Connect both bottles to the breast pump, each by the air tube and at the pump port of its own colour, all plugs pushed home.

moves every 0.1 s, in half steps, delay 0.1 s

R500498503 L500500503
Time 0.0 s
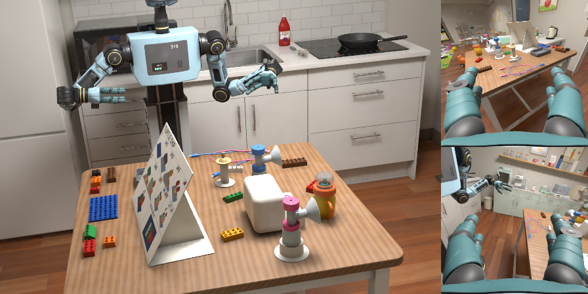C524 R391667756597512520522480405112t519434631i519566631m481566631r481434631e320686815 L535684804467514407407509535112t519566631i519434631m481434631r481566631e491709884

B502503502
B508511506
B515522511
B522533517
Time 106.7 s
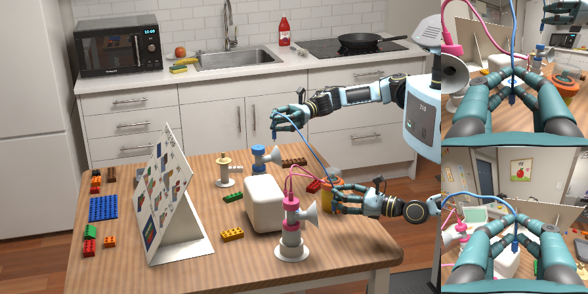C524 R536661636423499436436496577000t518494632i519510632m481511630r481492630e598681743 L574699582413498550550495587000t519506633i519489632m481487631r481505631e691666546

R491500519e503512505 L487498512
R485502529e506520511 L471496520
R481502534e506518514 L459496528
R477502538 L451496534
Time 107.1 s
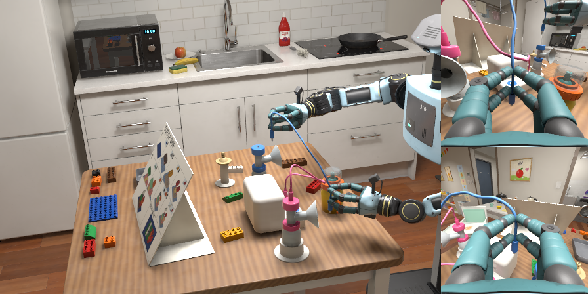C524 R534661639423500436436496577000t518494632i519510632m481511630r481492630e598682744 L571699584413498550550495587000t519506633i519489632m481487631r481505631e689668546

R474504544 L447496536t500489495i500515494r500490495
R473504545 L445496537499500501500t500488495i500516494m500511496r500489495
R473504545500500503500 L445496537t500487494i500518492m500512495r500487493
R474504544 L444496539497500500500t500486493i500520491m500514494r500485492
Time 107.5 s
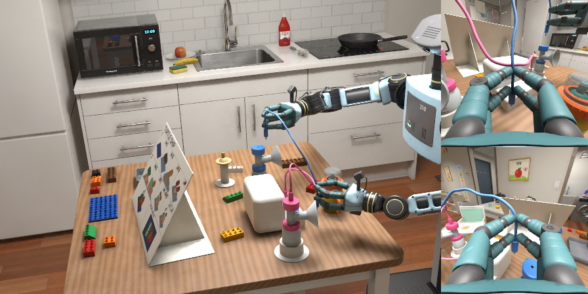C524 R529662646423499436436496577000t518494632i519510632m481511630r481492630e600683748 L562699589413498550550495586000t519506633i519489633m481487631r481505631e682676545

R474508541 L445496537499500499500t500485492i500522490m500516493r500484491
R479510535 L445496537t500483491i500523488m500517492r500482490
R485514529 L450496535
R491516519 L458496529
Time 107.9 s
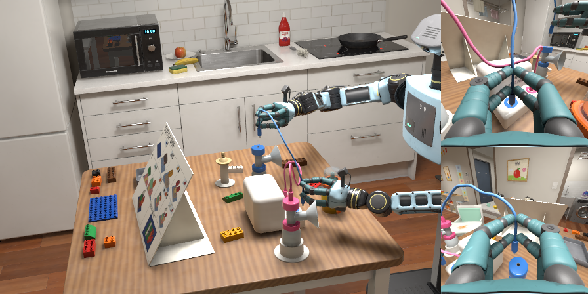C524 R525663652423499436436495577000t518494632i519510632m481511630r481492630e601684753 L552698595414499550550495586000t519506633i519490632m481488631r481505631e673683547

R495516512e503504505 L470498521
L484498512t500485493i500521490m500515494r500485492
R502506504 L495498506t500489495i500515494m500509497r500490496
Lt500490495i500513494m500507497r500492496
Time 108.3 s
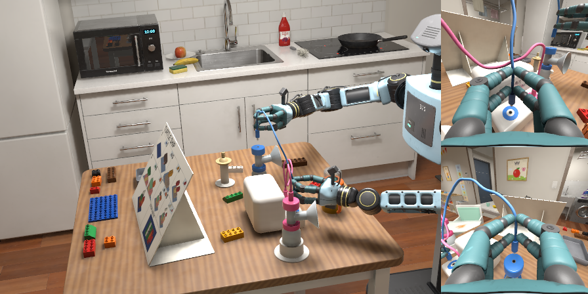C524 R523666653423499436436495577000t518494632i519510632m481511630r481492630e602685754 L547698598414499550550495586000t519506633i519490632m481488631r481505631e667686549

hold
hold
R501498501 Li500514495m500508497
Lt500490496
R504506501 L501506501
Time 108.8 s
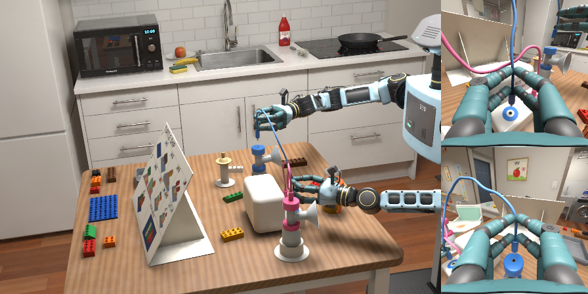C524 R524666654423499436436495577000t518494632i519510632m481511630r481492630e602685754 L547698598414499550550495586000t519506633i519489632m481487631r481505631e667686549

R504514501 L503514500
R503520503 L503520500499500501500
R503520503 L503522500
R503518503 L501518501
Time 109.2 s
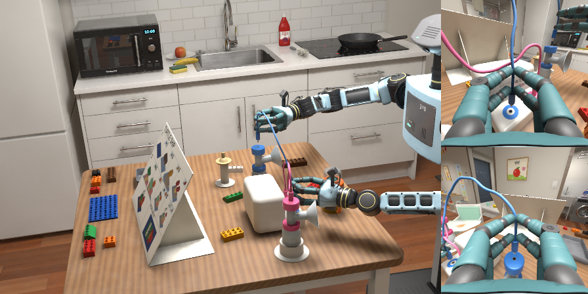C524 R524668653423499436436495577000t518494632i519510632m481511630r481492630e602686754 L547700598414499550550496586000t519506633i519489633m481487631r481505631e667687549

R503516503 L501514501
R501514501 L501512501
R501512501 L503512503
R501512501e504516496 L503512503
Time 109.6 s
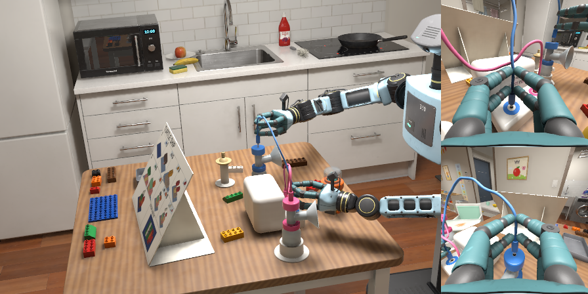C524 R524671654423499436436495577000t518494632i519510632m481511630r481492630e603688754 L547703598414498550550496586000t519506633i519489633m481487631r481505631e667688550

R503512503e505520497 L503512503
Re504516496
Rt501510496i500487495m500493497r500507497 Lt500489495i500514494m500509497r500490496
Rt501511495i500485493m500491496r500508496 Lt500488494i500516493m500511496r500489495
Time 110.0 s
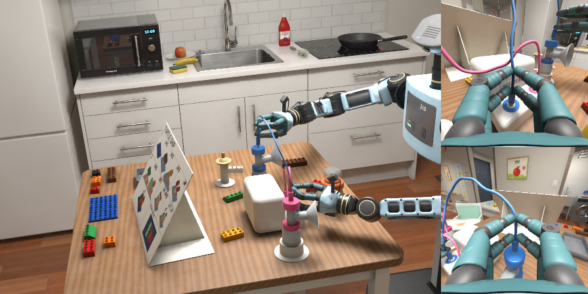C524 R524673654423498436436495577000t518494632i519510632m481511630r481492630e604691754 L547704598414498550550496586000t519506633i519490633m481487631r481505631e667689550

Rt500512495i500484493m500490496r500510496 Lt500487494i500518492m500513495r500487494
Rt500513494i500482492m500488495r500512495 Lt500486493i500520491m500514494r500485492
Rt500514493i500480490m500486494r500513494 L500504500t500484492i500521489m500516493r500484491
R499504501t501519489i500472484m500478488r500521488 L500508500t500479488i500529483m500524488r500476485
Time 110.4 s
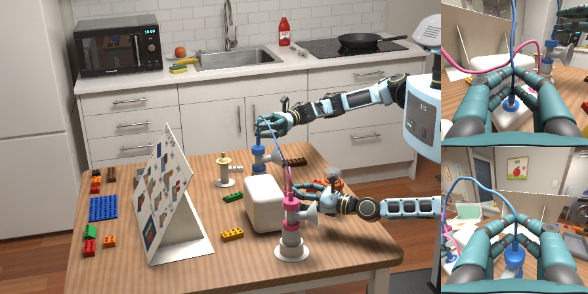C524 R524673654423498436436495577000t518494632i519510632m481510630r481493630e604691753 L547705598414498550550496586000t519506633i519490633m481487631r481505631e667689550

R497506500t501524485i500465477m500471482r500528482 L499514499t500474483i500537475m500532480r500469477
R496506499t501525484i500465476r500528481 L499522499t500473483r500468477
Rm500471481 L499528499i500538474
R493508499 L497534497m500532480
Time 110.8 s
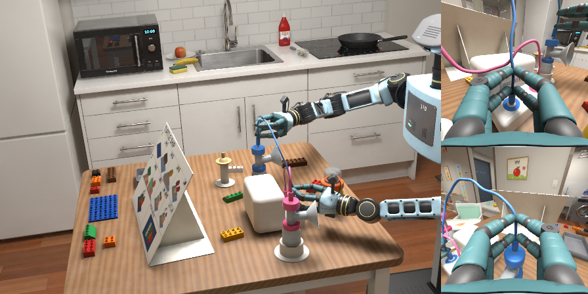C524 R524673654423498436436495577000t518494632i519509632m481510630r481493630e604691753 L547705598414498550550496586000t519505633i519490633m481488631r481505631e666690550

R491510498 L496540496
L496542496
L496536496
R493512499 L497530497
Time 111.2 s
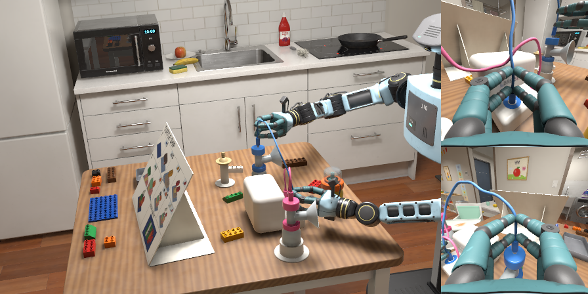C524 R524673653423498436436495577000t518494632i519509632m481510630r481493630e603692752 L547707598414496551551497586000t519505633i519490633m481488630r481505631e665691551

R497516500t500523486i500467478m500473483r500526483 L497518500
R499522501t500520489i500472484m500478488r500521488 L497508503
R497530503t500516492i500478488m500484492r500515492 L496506502
R495536503t500512494i500484492m500490495r500509495 L493506502
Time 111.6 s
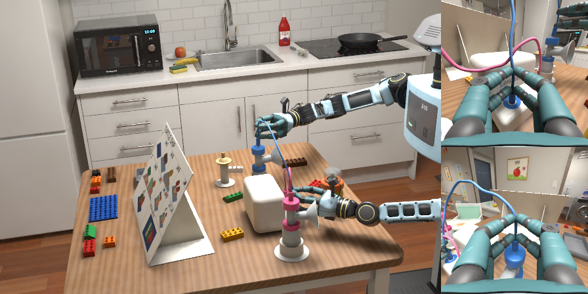C524 R524674653423498436436495577000t518494632i519510632m481510630r481493630e604692753 L547707598414497550550497586000t519505633i519490633m481488630r481505631e665691551

R492542503t500508496i500489495m500495498r500504498
R490544502501500496500 L490508502
hold
R489534501t500509496i500487495m500492497r500505498 L493508502
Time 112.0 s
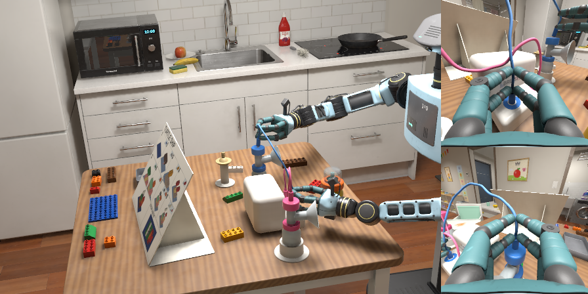C524 R525675654424496436436494576000t518494632i519510632m481511630r481493629e605695753 L547707598414498550550497586000t519505633i519490633m481488630r481505631e665691551

R490522499t500510495i500486494m500491496r500506497 L499506501
R493510499t500511495i500485494m500489496r500508497 L500502503
R493504499t500512494i500484492m500488495r500509496 L500498503t500475484i500536476m500530482r500470479
R494500500t500513494i500483492m500487495r500510496 L503496503t500478487i500531482m500524487r500475484
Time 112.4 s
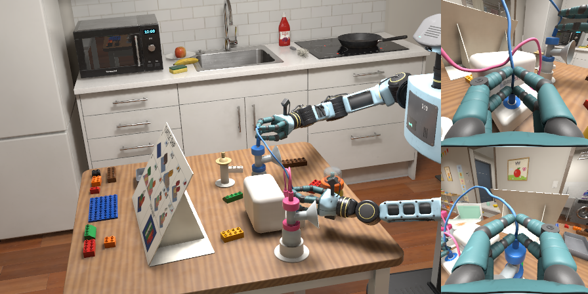C524 R525675654424497436436495576000t518494632i519510632m481512630r481494629e605694753 L547707598413498550550497586000t519505633i519490633m481488630r481504631e665690551

Ri500481491m500486494r500511495 Lt500479488i500529483m500523488r500477485
Rt500511495i500485493m500489496r500508497 Li500530482m500524487r500476484
Rt500508497i500489496m500494498r500503499 L503498503i500529483m500523488r500476485
Lt500484492i500522489m500516493r500483491
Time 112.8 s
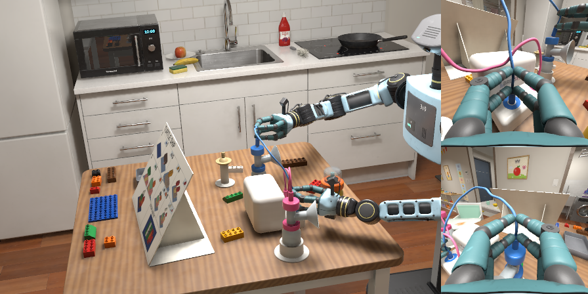C524 R524675653423499436436495576000t518494632i519509632m481511630r481494629e604693753 L547707598413499550550496586000t519505633i519490633m481488631r481505631e666690550

Lt500488494i500516493m500509496r500490495
Rr500504498 Lt500490495i500514494m500507497r500492496
R501510501t500509496i500489495 L500498503t500489495i500515494m500509497r500490496
R500516503 Lt500488495i500516493m500511496r500489495
R499524501 L499500501t500487494i500518492m500512495r500488494
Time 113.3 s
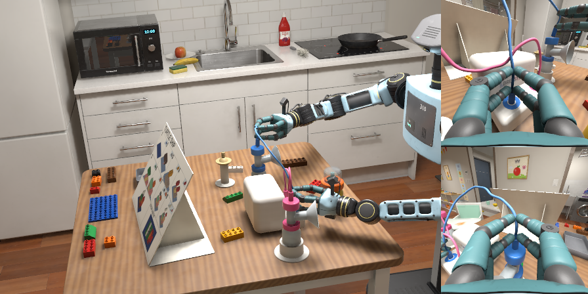C524 R524675654423498436436495577000t518494632i519510632m481511630r481493629e604693753 L547706598414499550550496586000t519506633i519490633m481487631r481505631e666690550

R496532502i500488495m500493497r500505498 L496502502t500486493i500519491m500514494r500487493
R493538502t500510495i500486494m500491497r500507497 L493502502i500520490m500515493r500485492
R492544503t500511495i500485493m500490496r500508497 L492504500t500484492i500522489m500516493r500484491
R490544502t500512494i500484492m500488495r500509496 Li500523489m500517493r500483491
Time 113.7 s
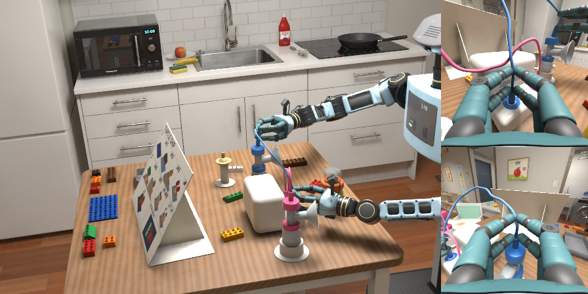C524 R525675654424497435436494576000t518494632i519509632m481512630r481493629e605695753 L547706598414498550550496586000t519506633i519490633m481487631r481504631e666690550

Rt500511495i500486494m500489496r500507497 Lt500483491i500524488m500518492r500482490
R491514498t500509496i500490496m500492497r500503499e499496501 L496502502t500482491i500525487m500519491r500481489
R499488499e493480505 L503498503t500481490i500526486m500520490r500480488
R501476499 L504498501t500481489i500527485m500521489r500479487
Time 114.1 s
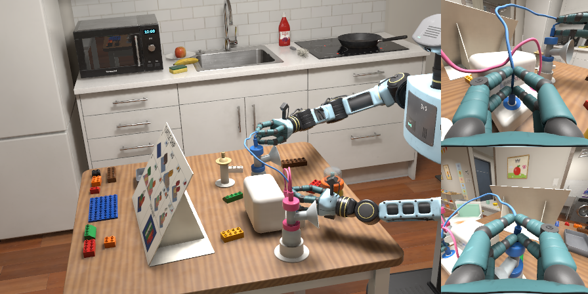C524 R524679654423498436436495577000t519494632i519508631m481511630r481497628e605696753 L546706598414498550550496586000t519506633i519490633m481488631r481504631e665690550

R503476500 L504498501t500480489i500529484m500523489r500478486
R503482500 Li500528484m500522489
Lt500484492i500522489m500516493r500484491
Lt500488494i500516493m500510496r500490495
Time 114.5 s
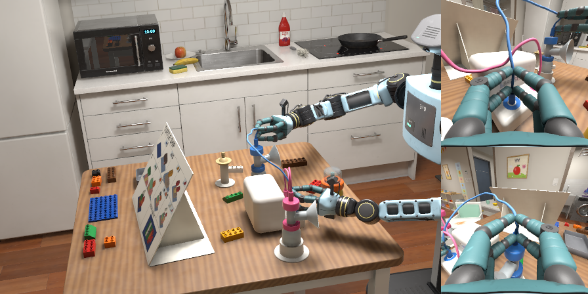C524 R524676653423499436436495577000t519494632i519508631m481509629r481496628e604693753 L546706598414499550550496586000t519506633i519490633m481488630r481504631e666690550

Lt500490495i500513494m500507497r500492496
hold
R503498503 Li500514494
Rm500496499 Lt500489495i500515494m500509497r500490495
Rt500505497i500494497m500499500r500499500 Lt500488495i500517493m500511496r500489495
Rt500496499i500502499m500504501r500492502 Lt500487494i500518492m500512495r500488494
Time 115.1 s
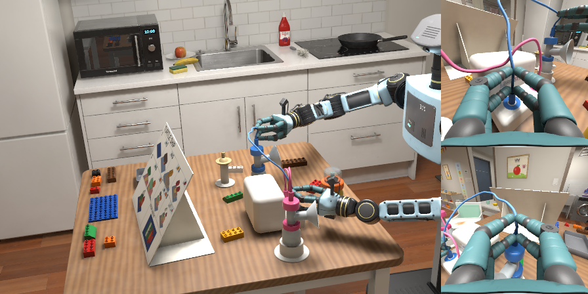C524 R524675653423499436436495577000t519494632i519508631m481509629r481496629e604692753 L547706598414499550550496586000t519506633i519489632m481487631r481505631e666690550

Rt500489499i500509500m500509502r500487503 Li500517493m500511496
Rt500488499i500511500m500510502r500487502 Lt500490495i500514494m500508497r500492496
Rm500509501
Ri500505500m500504500
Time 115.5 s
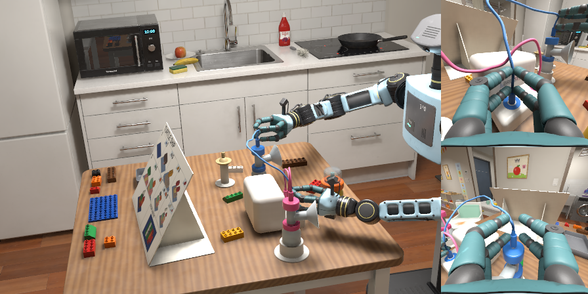C524 R524675653423499436436495577017t519483631i519516631m481517631r481484631e604693753 L547706598414499550550496586000t519505633i519489633m481487631r481505631e666690550

Lt500489495i500515494m500509497r500490495
Lt500488495i500517493m500510496r500489495
Lt500487494i500518492m500512495r500488494
Li500519491m500513494r500486493
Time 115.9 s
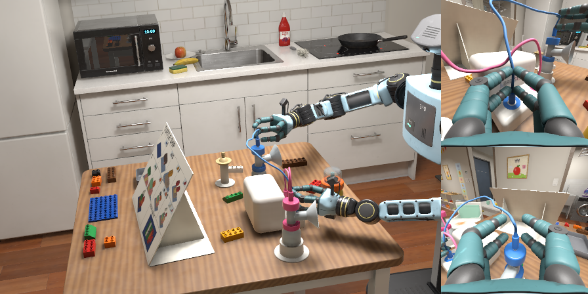C524 R524675653423499436436495577022t519481631i519519631m481519631r481481631e604693753 L547706598414499550550496586000t519505633i519489633m481487631r481505631e666690550

Lt500489494i500516493m500510496r500490495
Lt500490495i500514494m500507497r500492496
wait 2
R496494502496500496500 Lt500489495i500515494m500509497r500490496
R492488500493500493500t500505500i500495500m500496500r500505500 Lt500488495i500516493m500510496r500489495
Lt500487494i500517492m500511495r500488494
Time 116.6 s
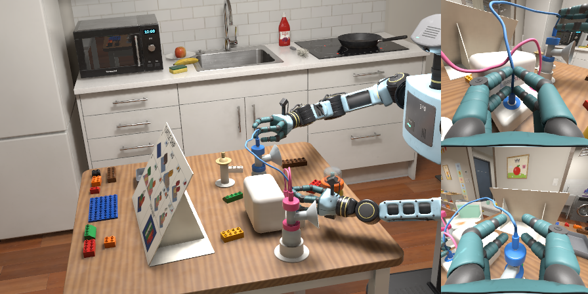C524 R524675653423499436436496577023t519481631i519519631m481519631r481481631e604693753 L547706598414499550550496586000t519506633i519489632m481487631r481505631e666690550

Ri500495500m500496500 Li500519492m500513495r500487493
R500496503t500505500i500494500m500496500r500505500 Lt500489494i500516493m500510496r500489494
Rt500505500i500495500m500496500r500505500 Lt500490495i500514494m500507497r500492496
Rt500505500i500494500m500496500r500505500
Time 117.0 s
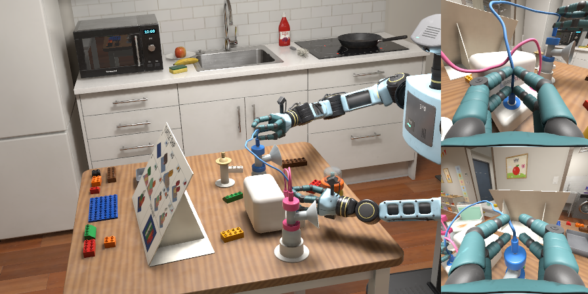C524 R522674653423499436436500577012t519486631i519514631m481515631r481486631e603692753 L547706598414499550550496586000t519505633i519489633m481488630r481505631e666690550

Rt500505500i500494500m500496500r500505500
Rt500505500i500494500m500496500r500505500 Lm500508497r500491496
Rt500505500i500494500m500496500r500501500 Lt500489495i500516494m500510497r500490495
Rt500505500i500494500m500501500r500499500 Lt500488494i500517493m500511496r500488494
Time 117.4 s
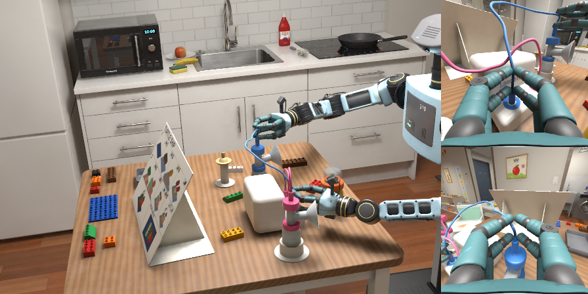C524 R522674653423499436436500577000t519492631i519507631m481511631r481490631e603692753 L547706598414499550550496586000t519506633i519489632m481487630r481505631e666690550

Rt500506500i500493500 Lt500489495i500515494m500509497r500490495
Rt500507499r500500499 Lt500490495i500514494m500507497r500492496
Rt500510495i500484492m500485494r500515494
Rt500519489i500471481m500472486r500528485
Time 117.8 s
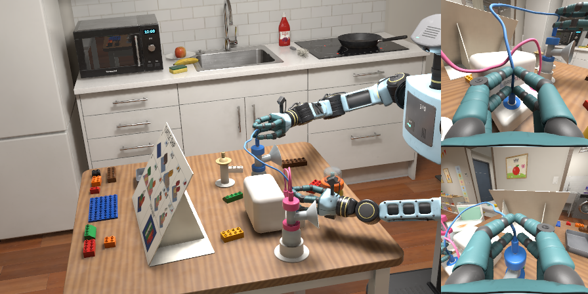C524 R522674653423499436436500577000t519494633i519507634m481512631r481489631e603692753 L547706598414499550550496586000t519506633i519490633m481488631r481505631e666690550

Rt500524483i500462471m500464477r500535477
Rt500524484m500466478
R503500503t500523485
R504500504
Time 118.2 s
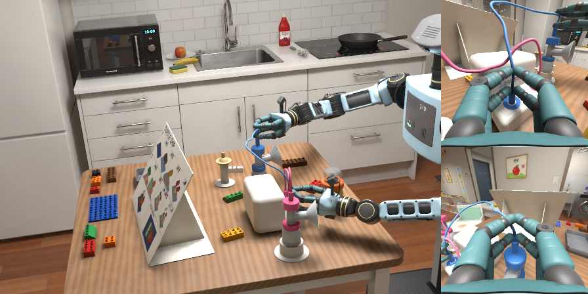C524 R522674653423499436436500577000t519496631i519505633m481509631r481492631e603692753 L547706598414499550550496586000t519506633i519490632m481487630r481505631e666690550

R506500505
R506500505
hold
hold
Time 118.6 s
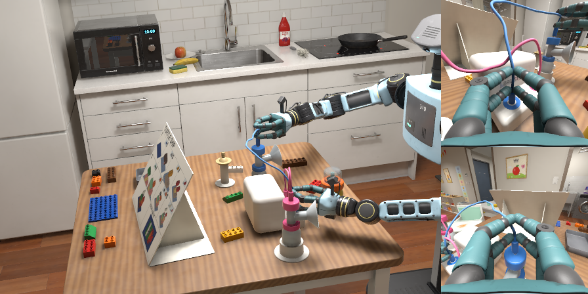C524 R523674654423499436436500577000t519496631i519505633m481509631r481492631e604692753 L547706598414499550550496586000t519506633i519490632m481487630r481505631e666690550

hold
R500510503
R500518503 L500500503
R500528503 L497502503
